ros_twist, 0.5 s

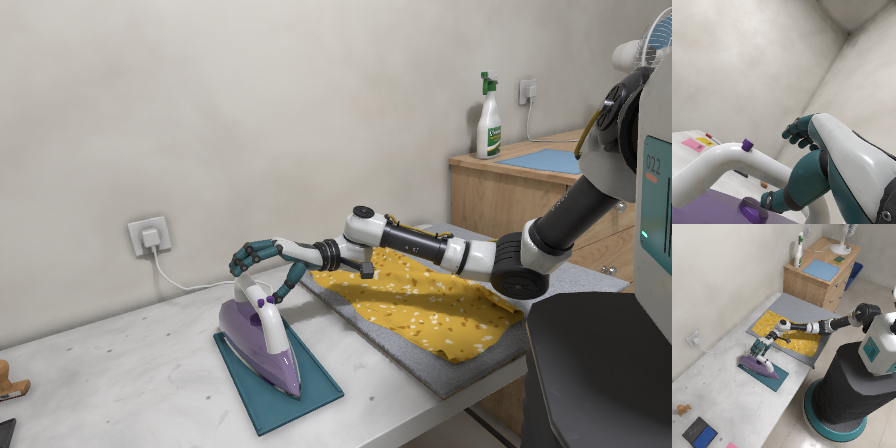R 614 -192 154, 62 62 -48, 34 33 88, 80, tips 15 -1 124, 21 94 125, 4 94 125, -12 95 122, -26 92 108. Camera 255 386 491, 30 -90 -33, -95 -28 -9

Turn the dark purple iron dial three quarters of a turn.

twist: {linear: {x: 0.021, y: -0.003, z: -0.014}, angular: {x: 0.00, y: 0.00, z: 0.00}}
gripper: {position: 0.080}
thumb: {thumb_x: 0.000, thumb_y: 0.000, thumb_z: 0.000}
index: {index_x: 0.000, index_y: 0.000, index_z: 0.000}
middle: {middle_x: 0.000, middle_y: 0.000, middle_z: 0.000}
ring: {ring_x: 0.000, ring_y: 0.000, ring_z: 0.000}
little: {little_x: 0.000, little_y: 0.000, little_z: 0.000}
